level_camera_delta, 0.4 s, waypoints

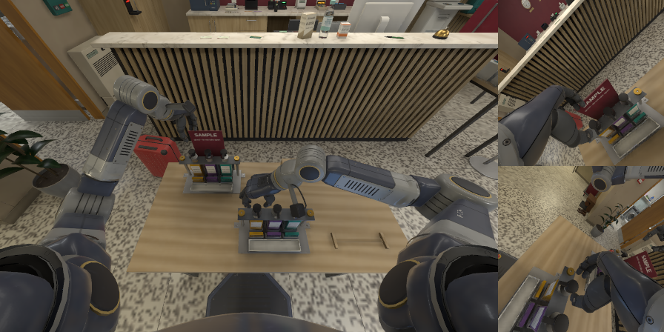R 27 505 236, 0 100 0, -99 0 10, 39, tips 15 20 124, 24 73 125, 6 74 126, -10 40 66, -22 39 59. L -219 406 469, 0 100 0, -17 0 -99, 48, tips 15 -15 124, 24 -78 126, 7 -78 126, -10 -40 66, -21 -39 59. Base. Head 0 52. Camera 720, 0 79 61, 100 0 0

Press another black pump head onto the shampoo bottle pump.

R501526500500500500501t500500500i500501500m500500500r500500500l501500499 L500500500500500500501t500500500i500499500r500499499l500500500 B500500500
